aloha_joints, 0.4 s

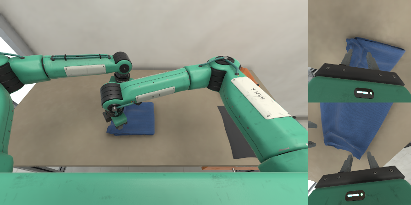R joints 83 0 -96 105 -107 78 -17, 409 170 900, 10 17 -98, -82 -54 -17, 47. L joints 89 34 -101 101 87 -90 -112, 561 169 897, -7 17 -98, 0 -99 -17, 46. Torso joints 624. Base. Head 0 52. Camera 131 1 1408, 61 0 -79, 0 -100 0
[1.555, 0.599, -1.756, 1.764, 1.516, -1.570, -1.962, 0.42, 1.447, -0.006, -1.671, 1.831, -1.863, 1.368, -0.292, 0.42, 0.624, 0.000, 0.000, 0.000, -0.001, 0.907]

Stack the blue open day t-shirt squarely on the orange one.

[1.561, 0.498, -1.765, 1.711, 1.533, -1.632, -1.908, 0.42, 1.394, 0.103, -1.634, 1.939, -1.940, 1.352, 0.000, 0.42, 0.623, 0.000, 0.000, 0.000, -0.001, 0.907]
